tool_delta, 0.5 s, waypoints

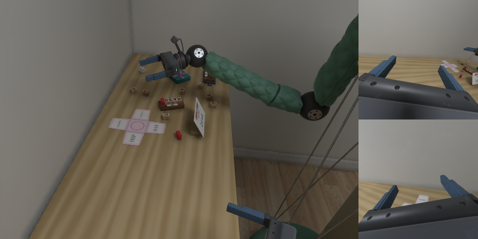R -102 486 897, -94 19 -29, -29 -2 96, 110. L 112 477 253, -90 7 43, 43 2 90, 110. Base. Camera 717, 3 63 78, 100 -5 0

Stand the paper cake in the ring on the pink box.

R490508507501495473460 L496508513494499509460
